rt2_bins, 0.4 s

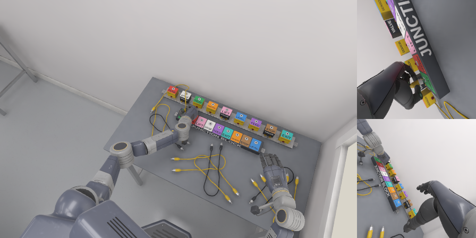R 539 -301 236, 52 9 -85, 68 57 47, 96, tips 15 -12 123, 21 106 124, 4 106 125, -13 107 122, -28 104 102. L 759 183 58, 52 74 -43, -75 63 18, 3, tips 18 -34 106, 19 -57 109, 6 -45 62, -10 -43 56, -22 -42 50. Base. Camera 116 -141 1236, 42 24 -87, 45 -89 -3

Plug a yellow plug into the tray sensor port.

0 128 128 128 128 128 128 0 128 128 128 128 128 128 128 128 128 128 128 128 128 128 128 128 128 128 128 128 128 255 128 125 125 129 132 125 128 128 128 128 128 128 128 128 128 128 128 128
